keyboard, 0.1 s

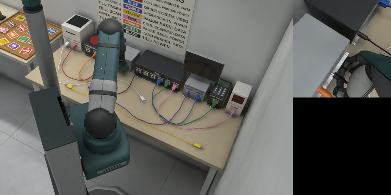R -96 1161 1280, -49 68 55, 67 70 -26, 0, tips 19 35 107, 22 55 108, 6 45 63. Base. Camera 2039, 5 74 67, 100 -6 0

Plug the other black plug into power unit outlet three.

> x1 thumb 0 2 -1 index 0 -1 -1
